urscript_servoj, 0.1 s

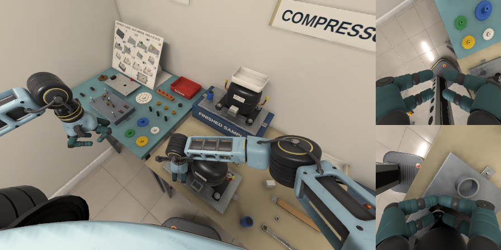R joints 65 -6 -107 76 -112 71 -100, 345 101 838, 1 0 -100, 99 16 1, 0, tips 19 -7 108, 19 7 108, -19 14 109, -19 -15 109. L joints 115 104 -119 132 -98 91 -22, 317 388 1037, 0 0 -100, 63 -77 0, 14, tips 19 15 109, 19 -15 109, -19 -15 109, -19 15 109. Torso joints 801. Base. Camera 125 19 1492, 58 13 -80, 22 -97 0
servoj([1.1363, -0.0962, -1.8729, 1.3282, -1.9597, 1.2425, -1.7477]) # right
rq_move(255) # right
set_thumb([0.019, -0.007, 0.108]) # right
set_index([0.019, 0.007, 0.108]) # right
set_middle([-0.019, 0.014, 0.109]) # right
set_ring([-0.019, -0.015, 0.109]) # right
servoj([2.0034, 1.8232, -2.0689, 2.3014, -1.7025, 1.5859, -0.3796]) # left
rq_move(223) # left
set_thumb([0.019, 0.015, 0.109]) # left
set_index([0.019, -0.015, 0.109]) # left
set_middle([-0.019, -0.015, 0.109]) # left
set_ring([-0.019, 0.015, 0.109]) # left
set_torso([0.801])
set_base([0.000, 0.000, 0.0000])

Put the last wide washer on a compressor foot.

servoj([1.1235, -0.1044, -1.8806, 1.3054, -1.9652, 1.2291, -1.7559]) # right
set_thumb([0.019, -0.006, 0.108]) # right
set_index([0.019, 0.005, 0.107]) # right
set_middle([-0.019, 0.011, 0.108]) # right
set_ring([-0.019, -0.012, 0.108]) # right
set_ring([-0.019, 0.015, 0.110]) # left
set_base([0.000, 0.000, -0.0002])
